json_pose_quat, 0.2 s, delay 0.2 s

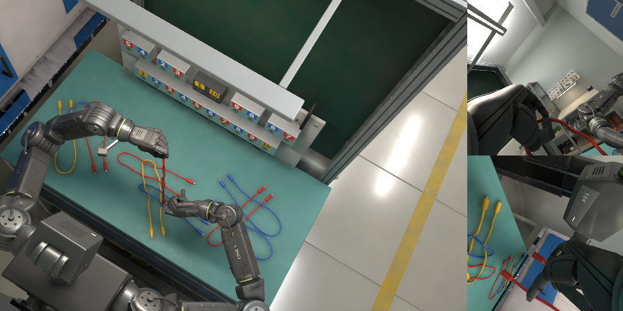R 417 -92 208, 44 80 -40, -89 46 -6, 32, tips 17 9 103, 13 70 93, 5 37 62, -9 33 56, -18 33 51. L 444 -40 414, 10 -73 -68, -14 67 -73, 0, tips 15 -31 91, 16 -44 93, 5 -38 53, -9 -36 47, -18 -35 43. Base. Camera 18 -312 1710, 38 8 -92, 49 -86 13
{"right": {"position": [0.417, -0.092, 0.208], "rotation": [0.478, -0.450, 0.706, 0.264], "gripper": 0.032, "thumb": [0.017, 0.009, 0.103], "index": [0.013, 0.070, 0.093], "middle": [0.005, 0.037, 0.062], "ring": [-0.009, 0.033, 0.056], "little": [-0.018, 0.033, 0.051]}, "left": {"position": [0.444, -0.040, 0.414], "rotation": [0.017, -0.083, 0.913, -0.399], "gripper": 0.000, "thumb": [0.015, -0.031, 0.091], "index": [0.016, -0.044, 0.093], "middle": [0.005, -0.038, 0.053], "ring": [-0.009, -0.036, 0.047], "little": [-0.018, -0.035, 0.043]}, "base": [0.000, 0.000, 0.000]}

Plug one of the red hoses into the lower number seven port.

{"right": {"position": [0.435, -0.061, 0.176], "rotation": [0.474, -0.490, 0.680, 0.269], "gripper": 0.027, "thumb": [0.013, 0.011, 0.092], "index": [0.014, 0.060, 0.091]}, "left": {"position": [0.443, -0.039, 0.414], "thumb": [0.017, -0.047, 0.081], "index": [0.020, -0.028, 0.080], "ring": [-0.009, -0.036, 0.046]}}
